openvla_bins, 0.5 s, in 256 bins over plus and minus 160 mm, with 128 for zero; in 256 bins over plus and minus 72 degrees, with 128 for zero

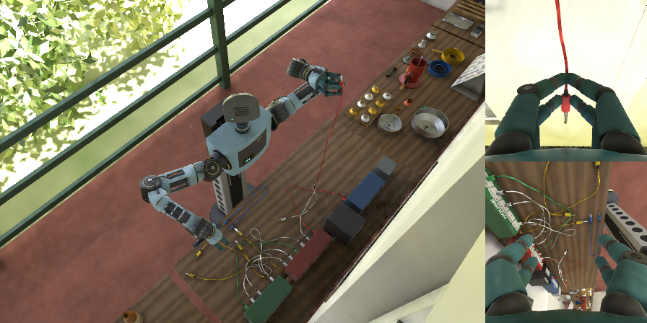R -102 337 1515, 26 37 89, -58 -68 45, 88, tips 19 -52 131, 19 52 131, -19 52 131, -19 -52 131. L 385 -289 1361, 70 50 -50, 70 -62 35, 0, tips 19 6 130, 19 -4 131, -19 -12 131, -19 12 131. Base. Camera 2594, -5 -53 -85

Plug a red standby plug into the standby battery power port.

128 128 128 128 128 128 202 128 128 128 128 128 128 128 128 128 128 128 128 128 126 126 128 128 128 0 128 128 128 128 128 128 128 128 128 128 128 128 128 128 128
